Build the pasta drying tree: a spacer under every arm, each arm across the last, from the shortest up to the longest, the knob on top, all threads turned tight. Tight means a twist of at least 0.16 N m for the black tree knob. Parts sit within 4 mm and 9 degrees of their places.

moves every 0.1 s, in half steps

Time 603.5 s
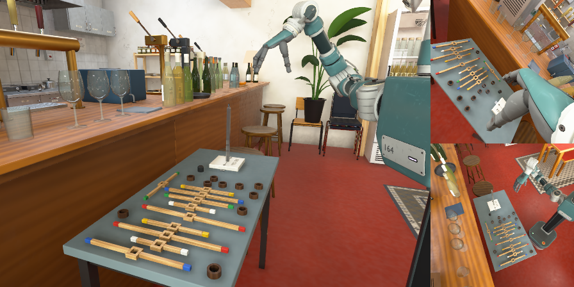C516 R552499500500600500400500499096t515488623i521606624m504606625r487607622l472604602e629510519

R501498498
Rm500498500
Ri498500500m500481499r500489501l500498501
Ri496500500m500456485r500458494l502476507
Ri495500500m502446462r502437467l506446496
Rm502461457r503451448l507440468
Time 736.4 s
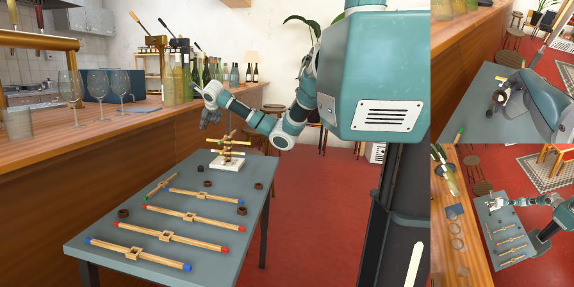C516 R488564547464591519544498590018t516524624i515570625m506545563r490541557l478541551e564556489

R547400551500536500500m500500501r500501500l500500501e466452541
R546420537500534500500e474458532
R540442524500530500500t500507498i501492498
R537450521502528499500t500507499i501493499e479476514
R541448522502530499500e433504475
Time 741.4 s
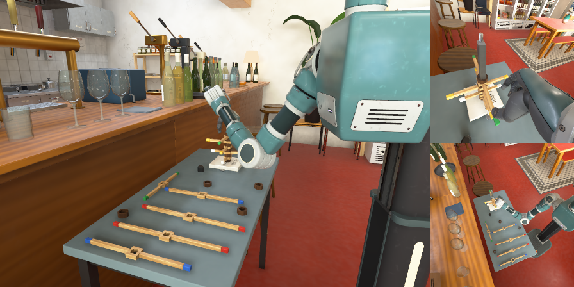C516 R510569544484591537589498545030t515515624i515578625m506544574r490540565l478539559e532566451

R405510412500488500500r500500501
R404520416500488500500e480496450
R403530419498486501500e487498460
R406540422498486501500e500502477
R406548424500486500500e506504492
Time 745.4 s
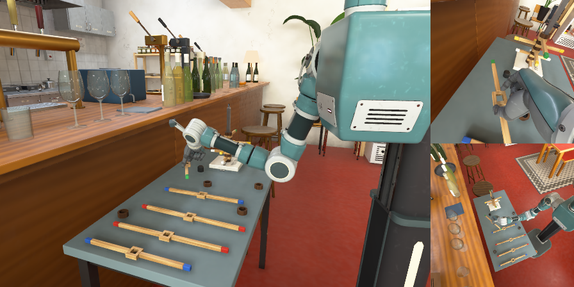C516 R473596515463592515534498594022t515521624i515571626m506545563r490542557l478542551e555574453

R602436553501434502500i502483496r500501499e641496567
R593424559501438502500r499501499e628476581
R583414562500442500500
R573406561500446500500t501514497i502486497m500500499
R562400560500450500500t501509498i501491498
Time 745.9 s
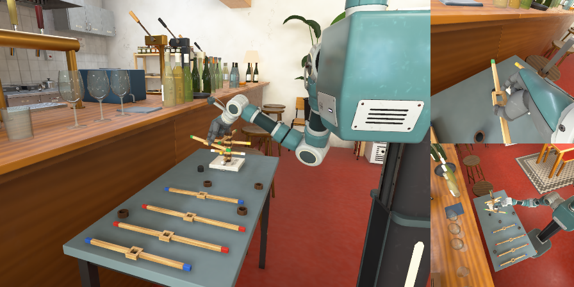C516 R496575531460592493481499598022t515521624i515571626m506545563r489543556l478542551e586567473

R553394558500456500500t501509499
R546392560500460500500t501508499i501492499m500500501
R540392562501466502500r500500501
R535394567500470500500l500499501
R531396574500472500500m500500501
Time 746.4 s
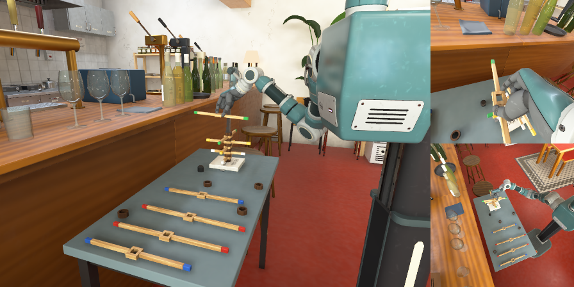C516 R508547549464591480450500586022t515521624i515572626m506545564r490542557l478541552e593550492

R528406586500474500500t500511498i501490498
R528424596500478500500t500512498i501489497m500500499r500501499l501500500
R533446599500482500500t501514498i502487497l501501499
R541474590502488501500t501515497i501486497
R542494569502492501500t502517496i502484496
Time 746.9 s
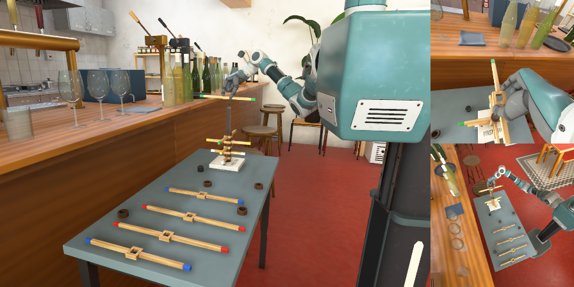C516 R517533573468591473435499576022t515521625i515571625m506545563r490543556l478542551e587530507

R533504545
R521506523t501517496i502483496
R510504506t501514497i502485497
Rt500509498i501490498
Rt500507499i501492499
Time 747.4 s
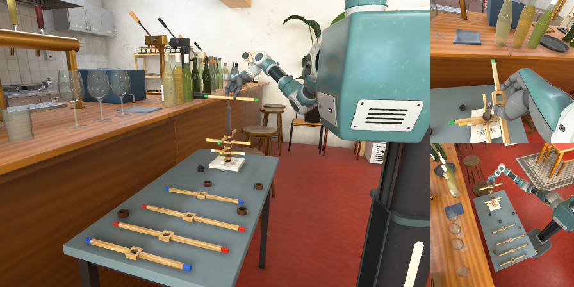C516 R520534577468591473434499575022t515521624i515571626m506545563r490543556l478542551e587527508

Rt500508499m500500501
Rr500499501l500499501
hold
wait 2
R498502486499500498500
R494504477
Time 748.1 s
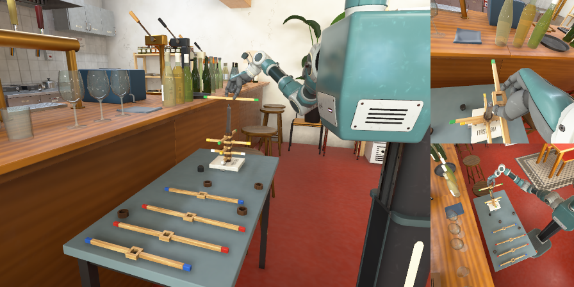C516 R520534576468591473434500575022t515521625i515572626m506545564r490542557l478541552e587528508

R492512471497498497500
R493518473
R495530483
R500536492e506514492
R501538498
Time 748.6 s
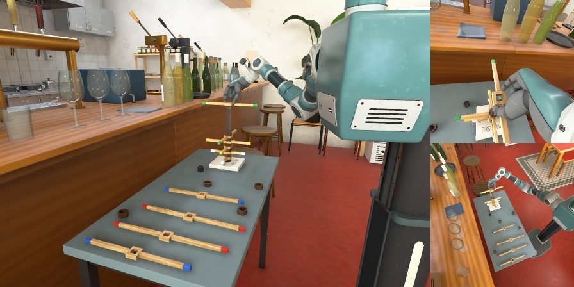C516 R518542572470591471434502575022t515521625i515572626m506545564r490542557l478541552e588533505

R501536498
R501544498
R501556496
R501570498
R501582498
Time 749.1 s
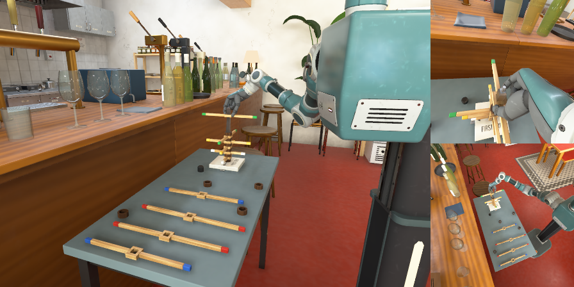C516 R518557572470591471433502575022t515521625i515572626m506545564r490542557l478541552e589539502

R501582498
R501572498
R501554498
R501536498t500506499i501493499
R501522498t500502500i500498500
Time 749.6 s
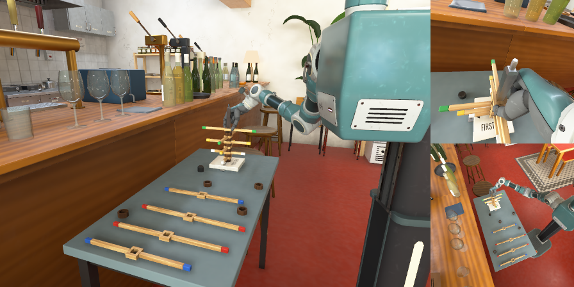C516 R518572572470591471433502574022t515521625i515572626m506545564r490542557l478541552e588545498

R501514498t500499500i500501500
R501508498t500499500i500501500
Rt500498500i500502500
Rt500498500i500502500
Rt500495500i500506500m500500502r500499501l500500501
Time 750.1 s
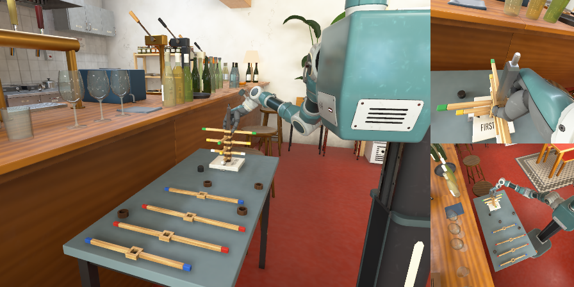C516 R518574572470591471433502575027t515518625i514575626m506545564r490542557l478541552e588546497

Rm500499505r500500502l501498503
Rt500498500i500503500m500500506r500499506
R501496496m500500506l501498503
R503484497i501499500m500500505r500500503l501499503
R506472500m500499504r500500502l500500502
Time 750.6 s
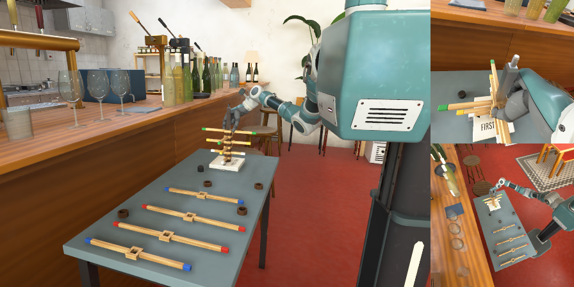C516 R519573572470591471433502575031t515515625i515579626m506544573r490541563l479538557e588545497

R516464512r500500502l500500502
R531464523t500503500i500498500r500499503l500501503
R545468527t500505499i500494499r500499501l500501502
R553476521t500502500i500498500r500500501
R554482491
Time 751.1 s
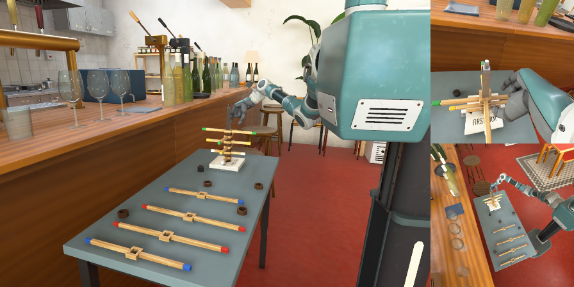C516 R529565577470591471433502575026t515518624i515575626m506543574r490540566l478539559e590540500

R550488457t500499500i500502500
R542496418500496500500e553544452
R532506390500492500500
R522524376500486500500
R514540376499480502500
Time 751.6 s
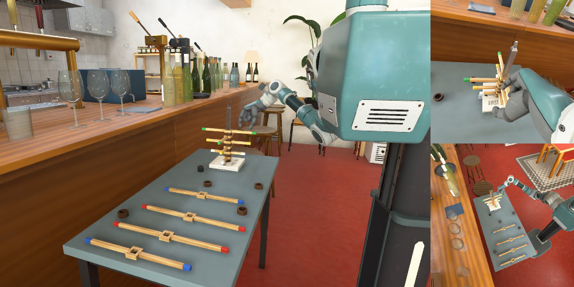C516 R538567553472591470429501570027t515517624i515576626m506543574r490541566l478539560e603553486

R509558383498476501500
R511572391498474501500
R519582395498472501500
R527586401499470502500
R533588410501468502500
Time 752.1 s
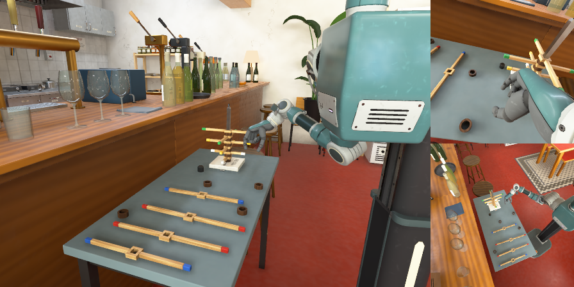C516 R543587525479591464413500550027t515517624i515576626m506543574r490541566l478539560e611563464

R537588417500470500500
R534584426500476500500
R523576440498482501500
R512558459500488500500
R502538477
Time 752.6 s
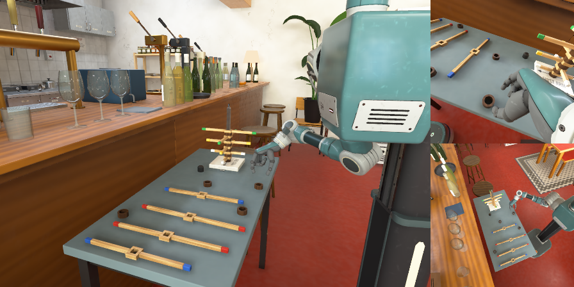C516 R550606509485591460406499534027t515517624i515576626m506543574r490541566l478539560e616566450

R499518488
hold
hold
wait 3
R496498501
hold
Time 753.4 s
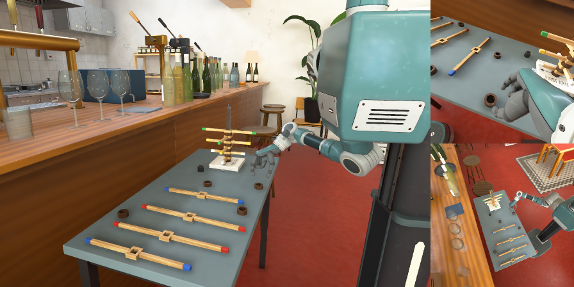C516 R549608508485591460406499534027t515517624i515576626m506543574r490541566l478539560e616567449

hold
hold
R498504494
R495512489
R492520479
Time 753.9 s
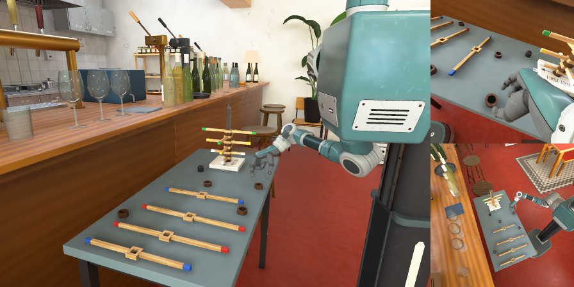C516 R548609507485591460406499534027t515517624i515576626m506543574r490541566l478539560e616567448

R491528474
R492532477
R494532485t500503500i500497500
R498526494t500505500i500495500
R499518498t500505500i500495500
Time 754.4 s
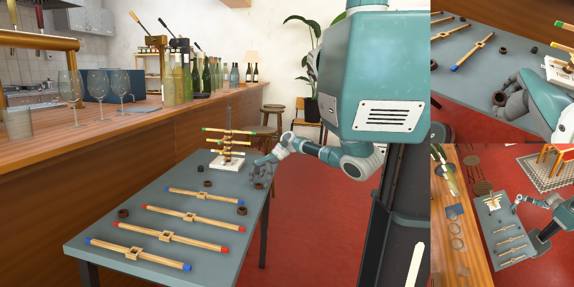C516 R547617503485590460406499534022t515521624i515573626m506543574r490541566l478539560e614569444

R499510498t500504500i500495500
Rt500504500i500495500
Ri500494500
Ri500496499
Rt500509498i501491497m500500498r500500497l501500498
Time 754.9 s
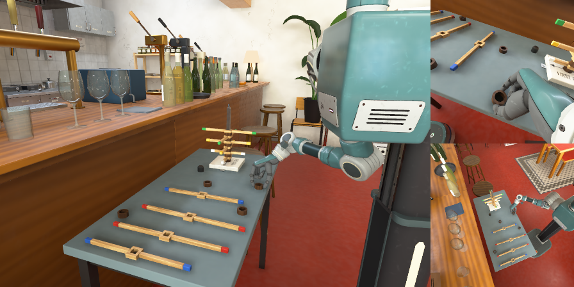C516 R547618503485591460406499534019t515522625i515569626m507543574r490541566l478539559e614569444

Rt501515496i502485495m500500497
R499500498t501516496i502486496m500500497r500500497l501500497
R498488499t501517496i502486497m500500497r500500497
R498468499t500514497i501489498m500500497r500500497l501500498
R497436503t500509499i500493499m500500497r500500497l500500498e505494511
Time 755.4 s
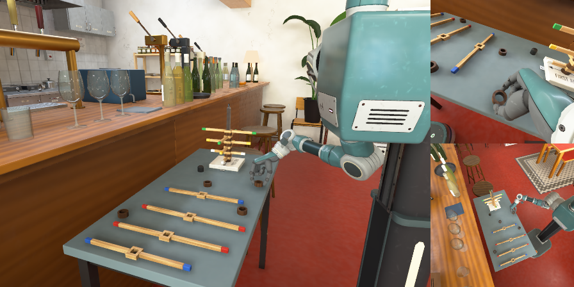C516 R547613503485591460406499534017t515524624i515569625m507543569r490540561l479540556e615568445

R495412512500502500500t501506499i500493499m500500497r500500497l500500498
R488394530498504501500m500500497l500500498
R482386547498506501500m500500497r500501498l500501498
R477384558500506500500i501493498m500501498
R474386565500508500500
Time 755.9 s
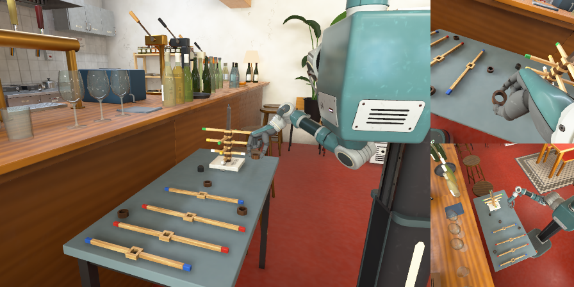C516 R543585515483591461408499539018t515523624i515569625m507544565r490541558l479541553e615564458

R473388568500508500500r499501499l500501499
R472390570500508500500
R472392570500510500500
R472394572500510500500
R471396574500510500500
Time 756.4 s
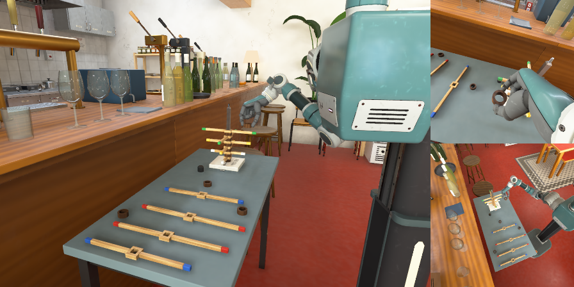C516 R536556535480590462411500546018t515523624i515569625m507544564r490542557l478541552e609553482

R469398577500510500500
R467402582500510500500
R464410587502510499500t500508499i501493499r500501500
R460430594502510501500
R457454599502510501500t500510498i501491498m500500499r500501499
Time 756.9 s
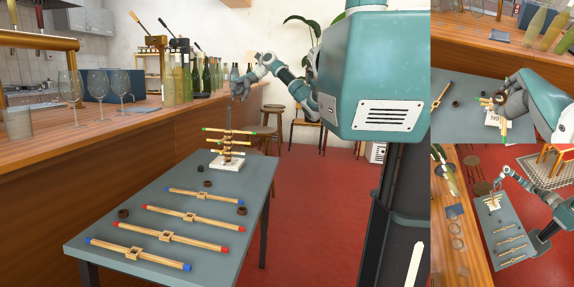C516 R526533560476590464416499554018t515523624i515569625m507544564r490543557l478541552e597533503

R456482597500508500500t501511497i502489497m500501499
R462504589502506499500t501512497i502487497l500500499
R474514565t502514497i502486497m500500499
R486512539502504501500t502515496i502485496
R496508516
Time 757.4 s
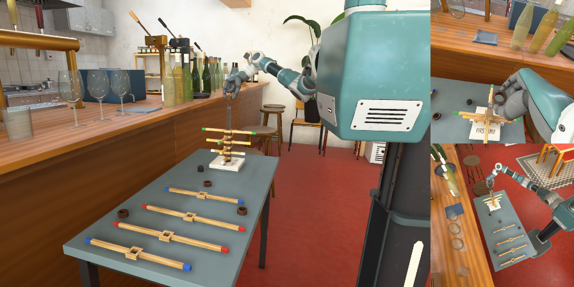C516 R518534578475590465418500557018t515524624i515568625m507545563r490543556l478541551e587515512

Rt501513498i501487497
R503502495502500499500t501508499i501492498
Rt501506499i501494499
Rm500500501l501500501
Rr500500501
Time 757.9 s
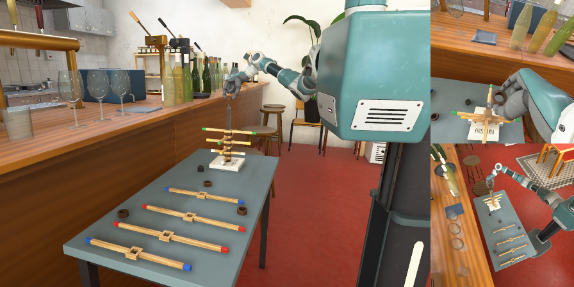C516 R519534578475590465418499557019t515523624i516569626m507545563r490543556l478541551e587515512

R502498493
R504498493
hold
hold
hold
R500502484
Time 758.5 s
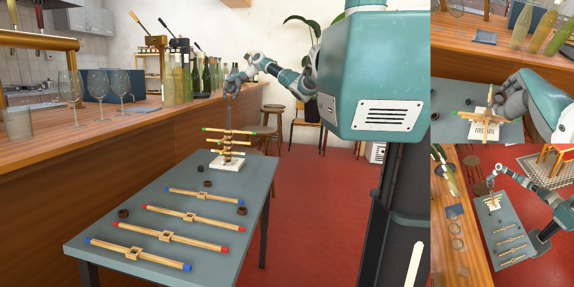C516 R519534578475590465418499557019t515523624i516569626m507545564r490543557l478541552e587516512

R499506473
R500516469
R499524475
R500532485
R502538493
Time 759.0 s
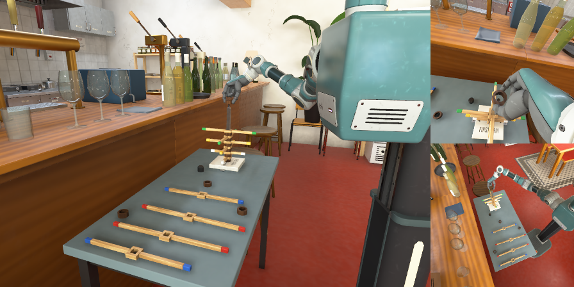C516 R518540572475591466418499557019t515523624i516569626m507545564r490543557l478541552e590523509

R501542496
R501544496
R501558496
R501574498e501522489
R501584498
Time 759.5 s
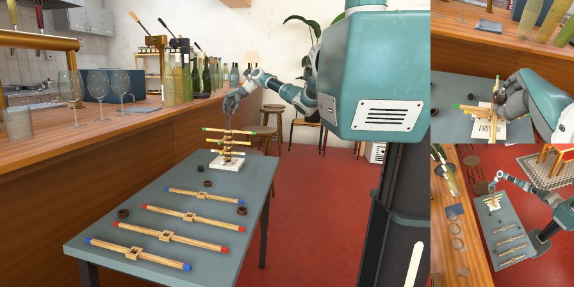C516 R518555572475590465418499557019t515523624i516569626m507545564r490543557l478541552e590529507

R503580497
R501560496
R501540498t501505499i500495499
R501526498t500502500i500498500
R501518496t500499500i500501500
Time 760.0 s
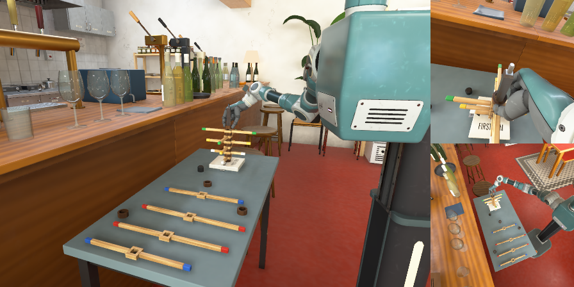C516 R518570572475590465418499557019t515523624i515569626m507545564r490543557l478541552e589534504

R501508496t500499500
Rt500498500i500502500
Rt500498500i500503500
Rt500495500i500506500m500500502r500499501l500499501
Rt500497500m500499505r500498504l500498503
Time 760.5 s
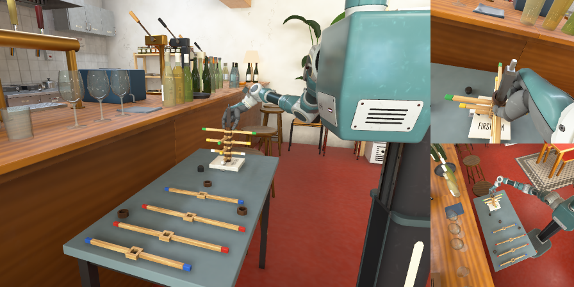C516 R518571572475591465418499557025t515519624i515574626m507545564r490542558l478541552e589535504

Rt500498500m500499507r500500504l501498503
R501496498m500499507r500500504l501499505
Rr500501503
Rm500500503r500500502
Rr500500502l500500502
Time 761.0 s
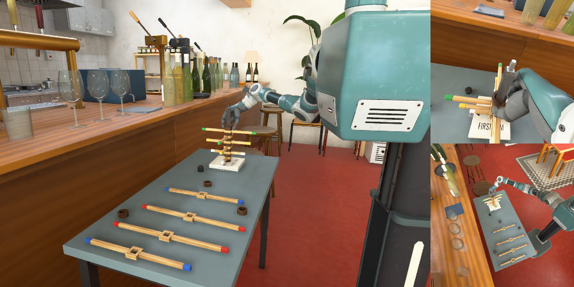C516 R518571572475591465418499557027t515517624i515577626m507543574r490542564l479539559e589535504

hold
Rr500499501
R504494501t500498500i500502500r500499501
R511486509
R525478522r500499501
R541472534500498500500
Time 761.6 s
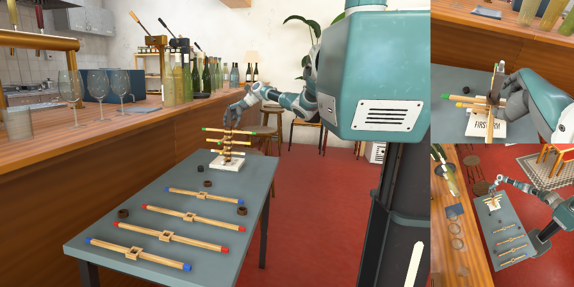C516 R522568576475590465418499557030t515516624i515578626m507543574r490540566l479539559e589532506

R553472527500496500500
R559476504500494500500
R559486471500490500500
R554492441500484500500
R539500415500480500500e554540464
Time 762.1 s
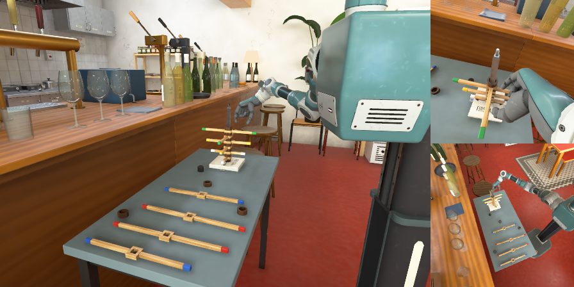C516 R536564571478590463413499549030t515516624i515579626m507543574r490540566l479539559e595532504

R515506396500478500500
R487516385500476500500
R463524382500474500500
R445530382498472499500
R434534388498472499500
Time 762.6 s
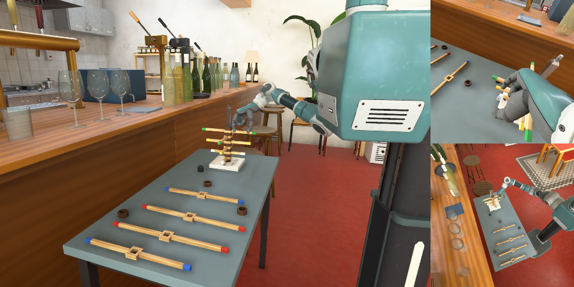C516 R530569542487591460404499528030t515516624i515579626m507543574r490540566l479539559e604545492

R427538394498474501500
R424542398498476501500
R421548401498476501500
R420552406501476502500
R421556410501478502500
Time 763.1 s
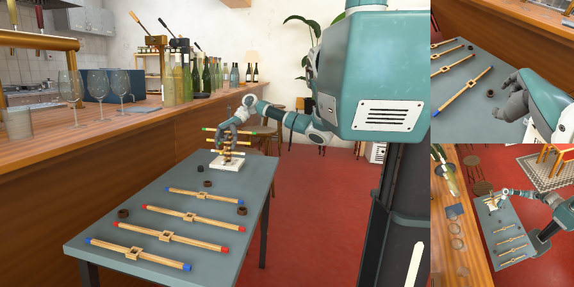C516 R509582517497591458400499506030t515516624i515579626m507543574r490540566l479539559e599552488

R422560412500478500500
R422564414498478501500
R425570417501480502500
R436572424501484502500
R450568433501486502500
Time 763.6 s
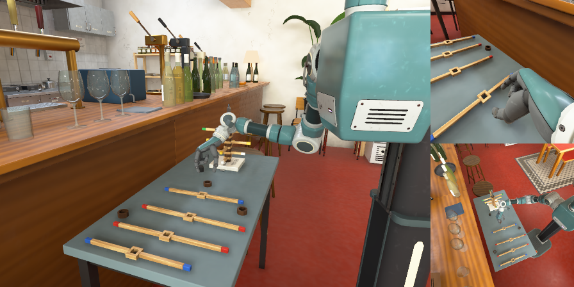C516 R490600496505590458401499487030t515516624i515579626m507543574r490540566l479539559e585559484

R469558448500490500500
R487540466
R498522484
R502510493501500502500
R501502498
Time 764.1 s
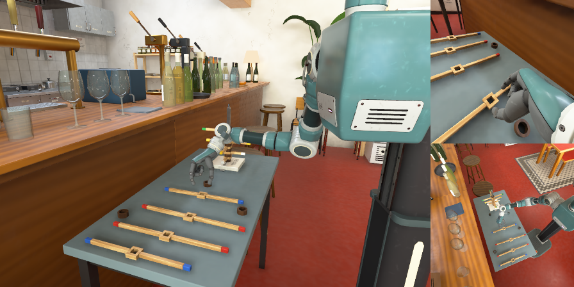C516 R487608489506590458401499484030t515516624i515579626m507543574r490540566l479539559e581563481

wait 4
R502498499
hold
R502498499
hold
hold
R502506491
R503516481
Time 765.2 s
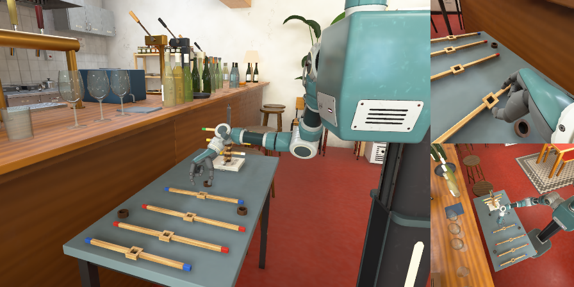C516 R487609489506590458401499484030t515516624i515579626m507543574r490540566l479539559e581563480

R505530472
R507536471t501503500i500497500
R505536480t501505500i500494500
R504528493t500505500
R501516498t500504500i500494500
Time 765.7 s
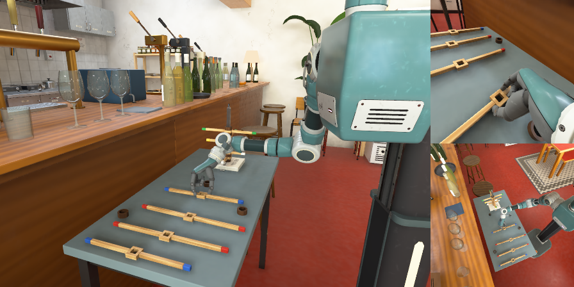C516 R488617484506590458401499484024t516520624i515574626m507543574r490540566l479539559e582566477

Rt499500500i500498500
Rt500506499i501493498m500500499r500500499
Rt500512498i501487497m500500497r500500497l501500497
Rt501516496i502485496
Rt500516497m500500497r500500497
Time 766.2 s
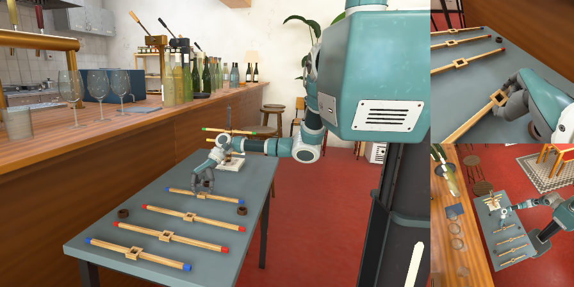C516 R488617484506590458401499484021t516520624i516571625m507543571r490540563l479539557e582566476

R501498498t500517497i501486497m500500497r500500497l501500498
R501484498t500516497i501486497m500500497l501500498
R502466499500502500500t500513498i501488498m500500497r500500497l500500498
R506436507500504500500t500508499i501492499m500500497l500500498
R515410517500508500500t501506499i501493499m500500497r500501497l500501498
